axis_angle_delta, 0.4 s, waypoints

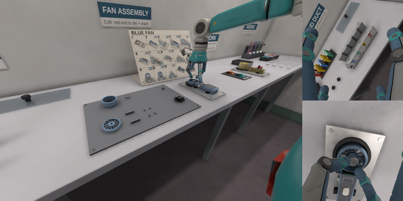R 453 -585 49, 0 -1 -100, -67 -74 0, 13, tips 0 -13 123, 96 0 108, 0 14 123, -96 0 109. L 268 372 369, 69 -37 -62, -46 -89 1, 126, tips 0 73 123, 73 0 123, 0 -73 123, -73 0 123. Base. Head -38 32. Camera 147 -55 247, 67 -53 -52, -62 -79 0

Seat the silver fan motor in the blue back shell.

right position: -0.1 0.0 -1.1; gripper: 1.3; thumb: 0.0 0.0 0.0; index: 0.0 0.0 0.0; middle: 0.0 0.0 0.0; ring: -0.1 0.0 -0.1
left position: 0.0 0.0 0.0
base: 0.0 0.0 0.0
